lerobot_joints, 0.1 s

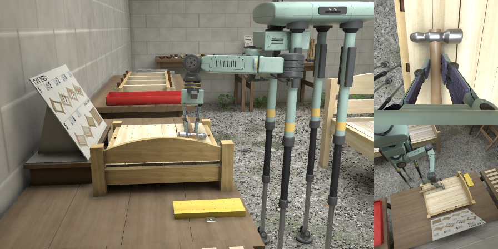R joints -100 98 86 116 -86 -91 73, 568 340 114, 5 21 -98, 100 0 5, 25. Torso joints 595. Base. Camera 686 1658 489, -7 -96 -26, -100 8 -1
{"j1.pos": -99.8, "j2.pos": 98.0, "j3.pos": 85.7, "j4.pos": 116.0, "j5.pos": -86.4, "j6.pos": -90.8, "j7.pos": 73.3, "grip.pos": 21, "t1.pos": 595.1, "forward.pos": 0.0, "left.pos": 0.0, "turn_left.pos": 0.0}

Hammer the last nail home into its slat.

{"j1.pos": -99.8, "j2.pos": 98.1, "j3.pos": 86.2, "j4.pos": 116.0, "j5.pos": -86.2, "j6.pos": -90.5, "j7.pos": 73.2, "grip.pos": 38, "t1.pos": 595.5, "forward.pos": 0.0, "left.pos": 0.0, "turn_left.pos": 0.0}
